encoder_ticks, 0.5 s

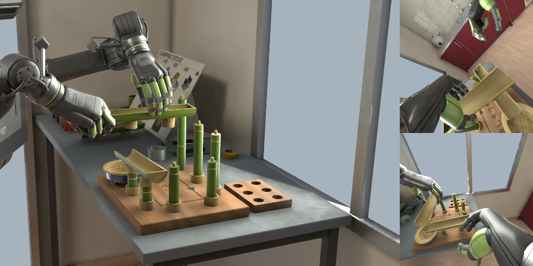R joints 37 74 3 121 103 -79 52, 384 -258 246, -4 64 -77, 100 6 0, 34, tips 15 22 125, 24 71 126, 6 71 126, -10 40 66, -21 39 59. L joints 104 17 -72 91 85 -77 12, 481 -51 244, 17 9 -98, -47 88 0, 46, tips 15 -14 124, 21 -75 125, 4 -76 126, -13 -73 122, -28 -71 109. Torso joints 251. Base. Camera 699 -1471 582, -6 96 -27, 100 7 2
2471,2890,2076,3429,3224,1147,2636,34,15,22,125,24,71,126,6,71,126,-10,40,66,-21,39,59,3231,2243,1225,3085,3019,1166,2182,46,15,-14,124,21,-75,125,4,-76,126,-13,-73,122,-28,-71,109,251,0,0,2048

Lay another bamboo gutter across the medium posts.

2471,2890,2077,3431,3225,1147,2637,34,15,22,125,24,71,126,6,71,125,-10,40,66,-22,39,59,3241,2015,1193,2655,3032,1237,1966,32,16,-26,123,21,-68,124,4,-71,124,-13,-73,122,-28,-71,109,251,0,0,2048
